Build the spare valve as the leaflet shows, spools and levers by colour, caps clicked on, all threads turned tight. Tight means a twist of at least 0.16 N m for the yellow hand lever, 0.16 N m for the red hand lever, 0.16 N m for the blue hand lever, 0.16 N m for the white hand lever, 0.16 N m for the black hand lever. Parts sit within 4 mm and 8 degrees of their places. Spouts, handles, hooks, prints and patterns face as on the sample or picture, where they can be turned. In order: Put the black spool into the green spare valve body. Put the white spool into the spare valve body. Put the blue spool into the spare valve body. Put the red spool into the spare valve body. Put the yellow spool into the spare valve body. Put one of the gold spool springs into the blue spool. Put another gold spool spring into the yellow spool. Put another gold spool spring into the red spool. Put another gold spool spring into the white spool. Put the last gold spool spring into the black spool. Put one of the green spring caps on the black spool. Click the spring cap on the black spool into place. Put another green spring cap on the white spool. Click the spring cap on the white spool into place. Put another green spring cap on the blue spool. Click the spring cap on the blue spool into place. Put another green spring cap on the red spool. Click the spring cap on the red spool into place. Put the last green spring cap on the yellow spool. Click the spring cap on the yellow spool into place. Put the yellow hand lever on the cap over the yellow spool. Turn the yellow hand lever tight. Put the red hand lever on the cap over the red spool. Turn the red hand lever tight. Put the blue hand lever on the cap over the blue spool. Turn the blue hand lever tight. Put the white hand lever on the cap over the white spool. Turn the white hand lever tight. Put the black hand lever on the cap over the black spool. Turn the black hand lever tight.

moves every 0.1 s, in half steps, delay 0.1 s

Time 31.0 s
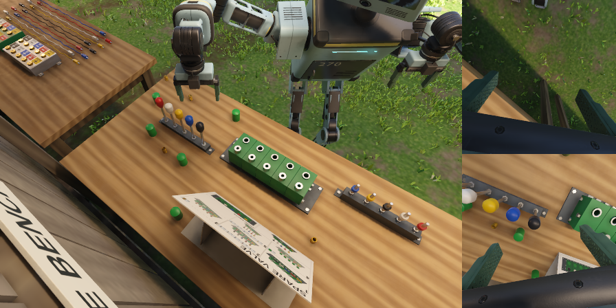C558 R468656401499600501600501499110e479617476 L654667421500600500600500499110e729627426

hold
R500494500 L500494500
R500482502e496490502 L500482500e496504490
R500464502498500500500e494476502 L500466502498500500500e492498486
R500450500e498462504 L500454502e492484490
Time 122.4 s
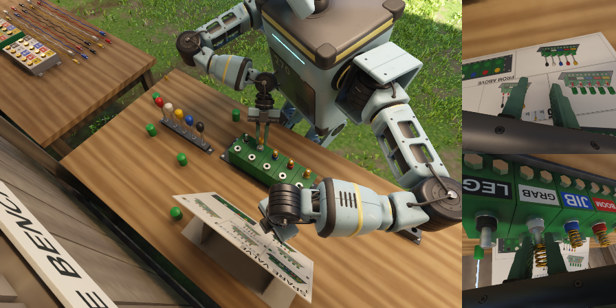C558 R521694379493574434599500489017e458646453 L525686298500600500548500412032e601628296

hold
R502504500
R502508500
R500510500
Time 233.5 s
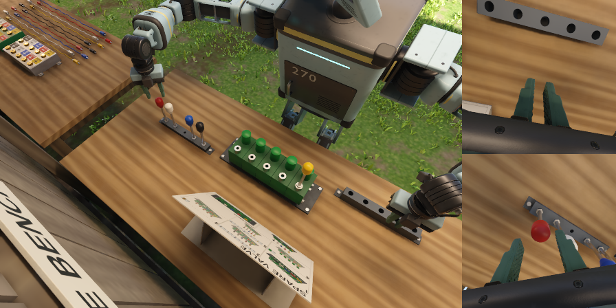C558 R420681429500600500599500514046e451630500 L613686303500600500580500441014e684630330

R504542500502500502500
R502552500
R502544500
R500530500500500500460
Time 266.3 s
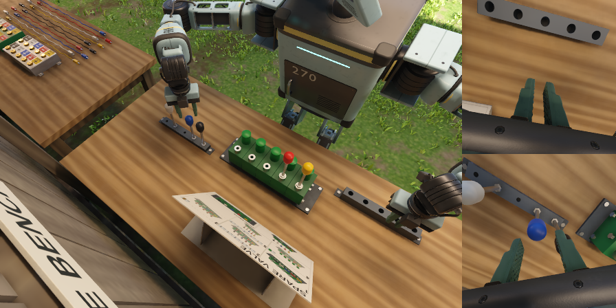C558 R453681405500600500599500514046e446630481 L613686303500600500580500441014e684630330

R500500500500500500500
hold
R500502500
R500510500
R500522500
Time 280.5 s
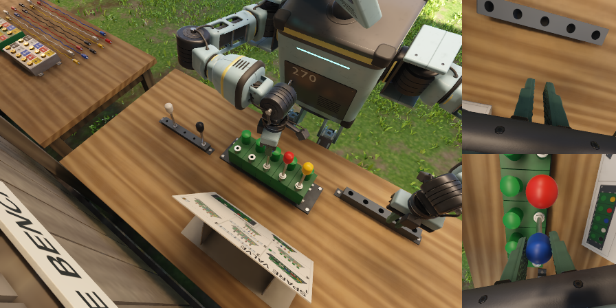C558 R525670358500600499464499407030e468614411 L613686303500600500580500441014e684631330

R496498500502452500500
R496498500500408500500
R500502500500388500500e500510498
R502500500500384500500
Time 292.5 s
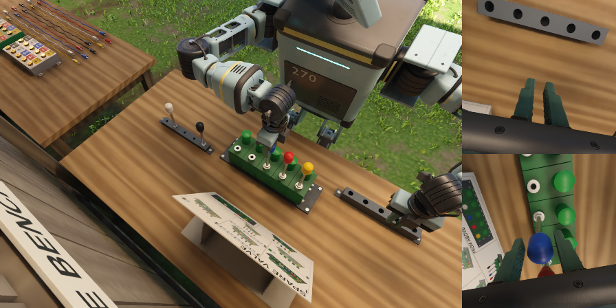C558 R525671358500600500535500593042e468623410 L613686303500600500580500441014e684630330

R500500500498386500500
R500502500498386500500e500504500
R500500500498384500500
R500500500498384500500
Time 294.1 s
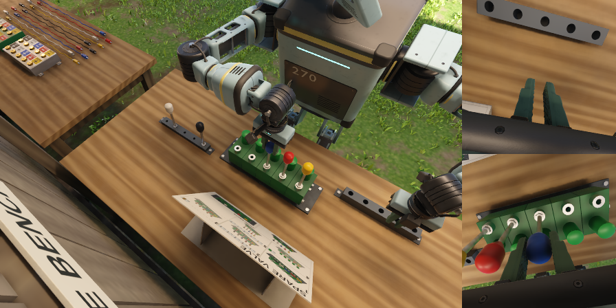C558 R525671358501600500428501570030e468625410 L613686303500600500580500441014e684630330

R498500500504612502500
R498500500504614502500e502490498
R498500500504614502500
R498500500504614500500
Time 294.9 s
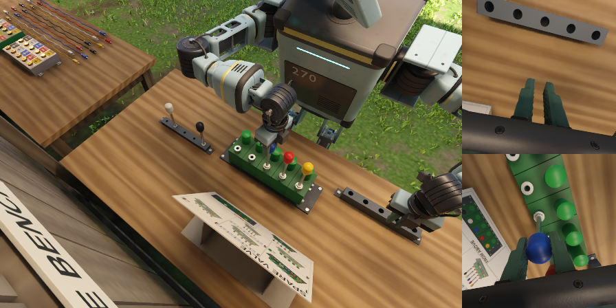C558 R525671358499600499584501554030e468622410 L613686303500600500580500441014e684631330

R498500498504614498500
R498500498502612498500
R498500498500612498500e498492502
R498500498500614500500
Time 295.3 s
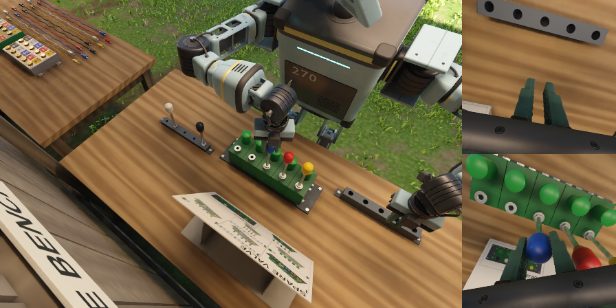C558 R525671358499600500596501473030e468620410 L613686303500600500580500441014e684630330

R498500498502614500500
R496500498502614500500e500490502
R496500498500614500500
R496500498500612502500
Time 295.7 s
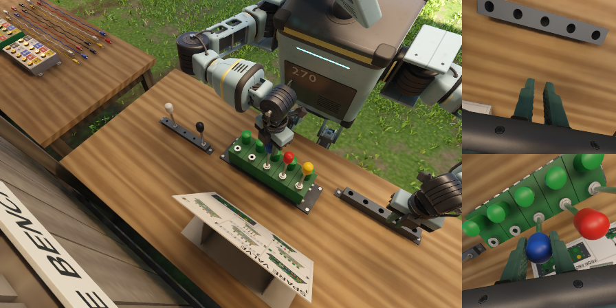C558 R525671358500600500544500410030e468618410 L613686303500600500580500441014e684630330

R496500498502606500500e502488500
R498500498502568500500
R500500498500528500500
hold
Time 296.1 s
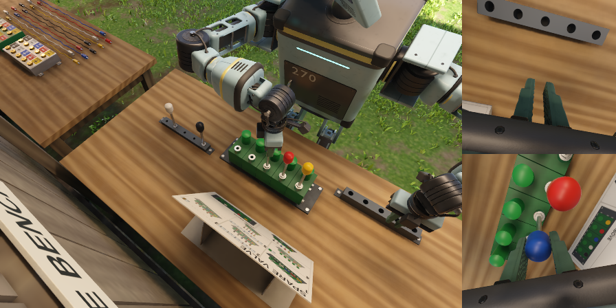C558 R524671358500600500495500400030e468617410 L613686303500600500580500441014e684630330

hold
R502500498500502500512
hold
hold
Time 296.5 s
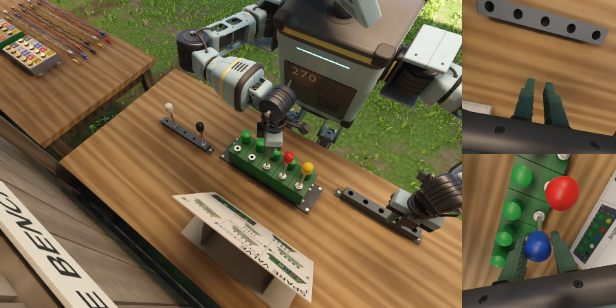C558 R525671358500600500494500400040e468617410 L613686303500600500580500441014e684630330

hold
R500498500
R500484500
R500466500
R500438502
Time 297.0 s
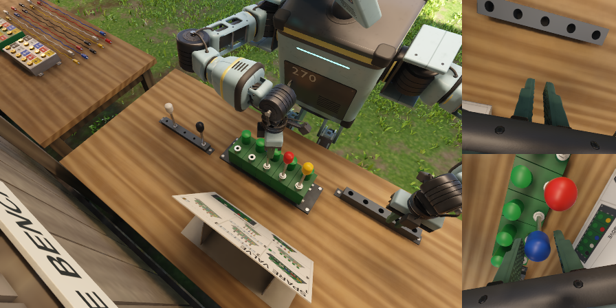C558 R525668358500600500494500400042e469615410 L613686303500600500580500441014e684630330

R496414504
R482404512
R468412521500496500500
R453442531500478500500
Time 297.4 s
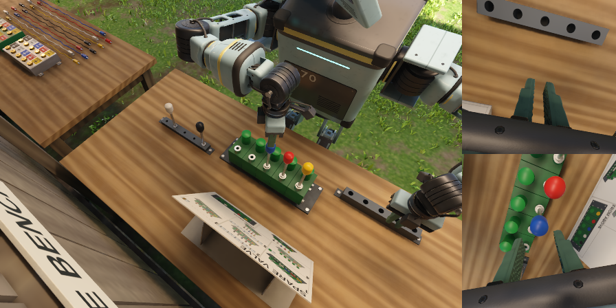C558 R523653359499600500494500400042e469608413 L613686303500600500580500441014e684630330

R443474539500460500500e461496551
R433502545500454500500e453514559
R423520551500452500500e447530569
R419534555500452500500e447538577
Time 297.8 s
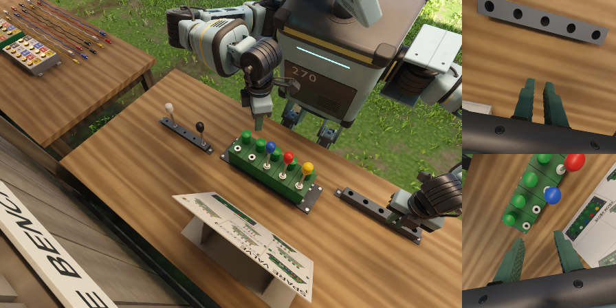C558 R511645367499600500518500402042e461606423 L613686303500600500580500441014e684630330

R417534555500454500500e453536581
R417536557500456500500e459536585
R417538557500456500500e465536587
R419536555500456500500e473532588
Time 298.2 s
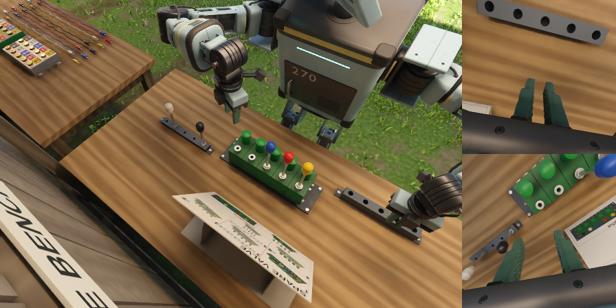C558 R493653379500600500551500414042e450615441 L613686303500600500580500441014e684630330

R417536555500454500504
R419534555500454502500
R417538557500454502500
R417538557500456500500
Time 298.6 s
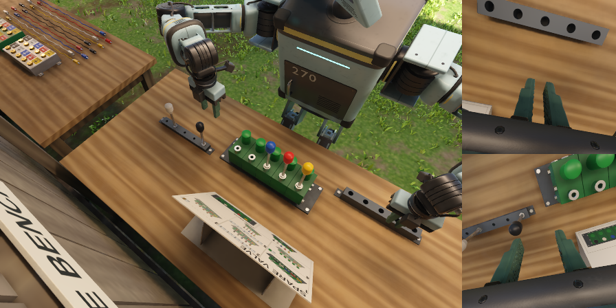C558 R475661391500600500577500436046e445622461 L613686303500600500580500441014e684630330

R419536555500456500500
R419536555500456502500
R419536555498456502500
R417536557500454500500e513504570
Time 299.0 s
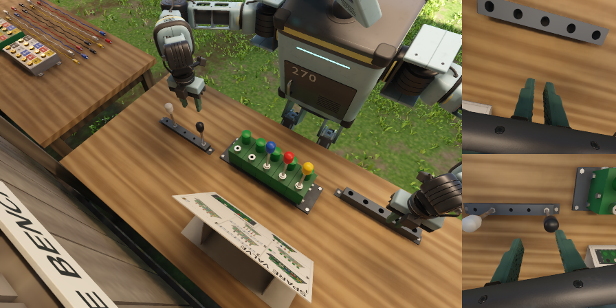C558 R457669404500600500594500465046e445627478 L613686303500600500580500441014e684630330

R417536557500454502500
R419534555500456502500
R427534551500460500500
R443524537500468502500
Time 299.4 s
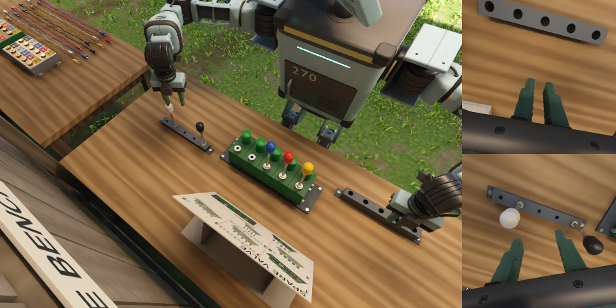C558 R438677417500600500600500501046e449629494 L613686303500600500580500441014e684630330

R464516523500478502500
R484506512
R496502504
hold
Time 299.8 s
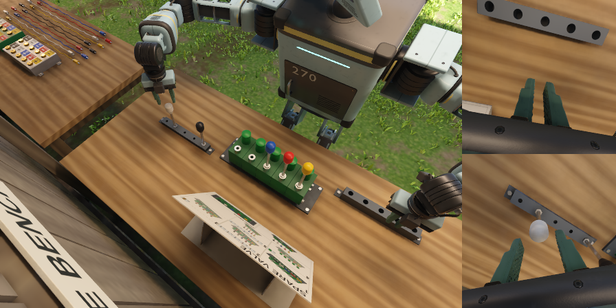C558 R431680422500600500599500514046e450629496 L613686303500600500580500441014e684630330

R500500498
R500502498
R500510498
R502522498
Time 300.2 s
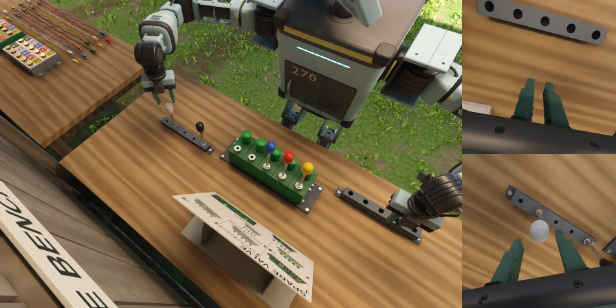C558 R431681421500600500599500514046e450629496 L613686303500600500580500441014e684630330

R502540500
R500550500
R500542500
R500528500500500500460
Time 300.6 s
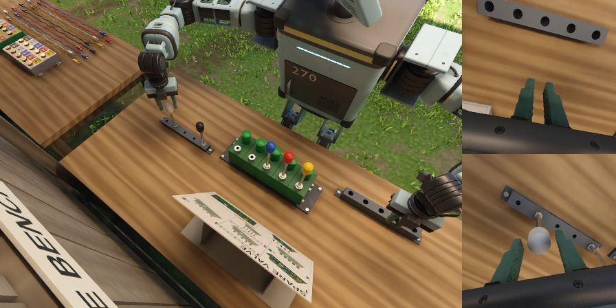C558 R431690421500600500599500514046e450631496 L613686303500600500580500441014e684630330

R500514500500500500460
R500506500500500500461
hold
R500498500
R500486500
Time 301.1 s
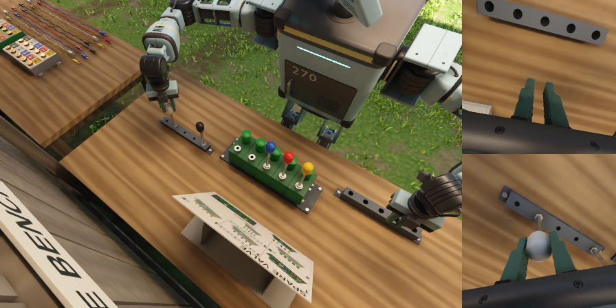C558 R431692421500600500599500514030e449631496 L613686303500600500580500441014e684630330

R500466500
R504434498
R510410496500498500500
R526404492500494500500
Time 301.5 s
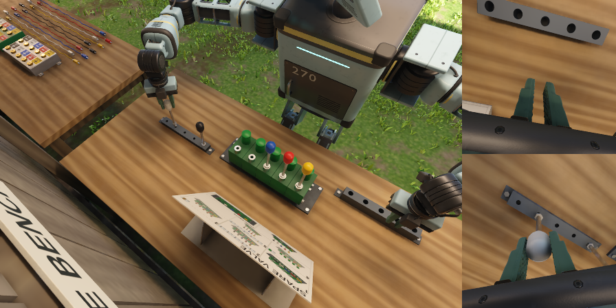C558 R431685421500600500599500514030e450630496 L613686303500600500580500441014e684630330

R542414487500484500500e496478490
R550436483500458500500e494480484
R554454483500432500500
R560472481500422498500
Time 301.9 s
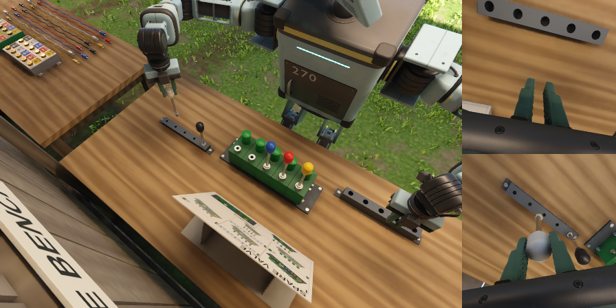C558 R441666418499600500593500537030e448626493 L613686303500600500580500441014e684631330

R568480479498420498500
R576488477500420500500
R582492475500420500500
R582494471500420498500e491492458
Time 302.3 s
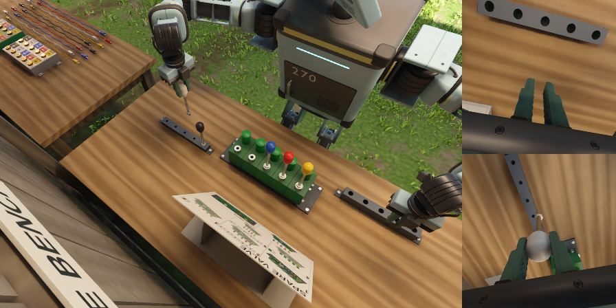C558 R456662414499600500556500583030e447625487 L613686303500600500580500441014e684630330

R581496467498420498500e491490452
R577494465498420500500
R573496463500420500500
R571492455500420500500
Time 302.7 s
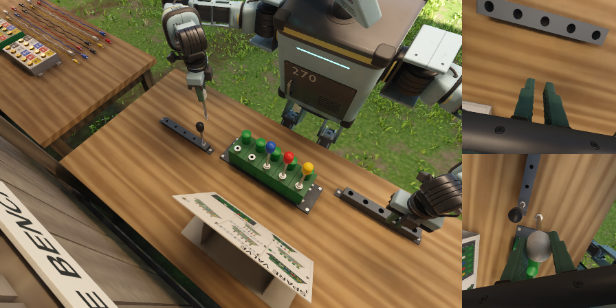C558 R471661408500600500505500600030e445624478 L613686303500600500580500441014e684631330

R569494451500420498500
R565494447498420498500e503496418
R563496443498420498500e509494414
R559494439498420500500e515496410
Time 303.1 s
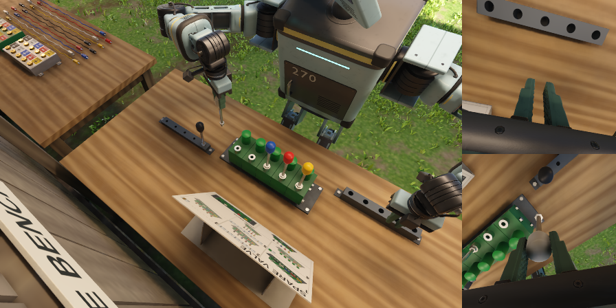C558 R486660397500600500447500585030e445623460 L613686303500600500580500441014e684630330

R557496437498420500500e522498408
R555494433498420500500e525490412
R555496433498420500500e529476420
R553494435498420500500e535478423
